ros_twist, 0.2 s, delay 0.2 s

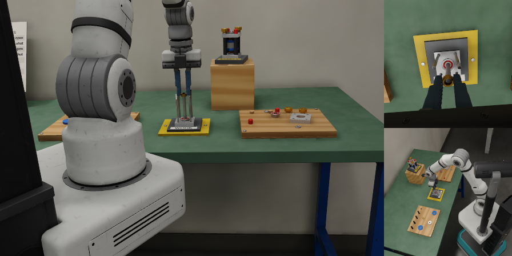R 504 186 119, 1 0 -100, 56 -83 0, 17. Base. Camera -334 -543 383, 72 61 -33, 63 -78 -4

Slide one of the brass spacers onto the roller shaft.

twist: {linear: {x: 0.000, y: 0.000, z: -0.135}, angular: {x: 0.00, y: 0.00, z: 0.00}}
gripper: {position: 0.000}
cmd_vel: {linear: {x: 0.000, y: 0.000}, angular: {z: 0.00}}
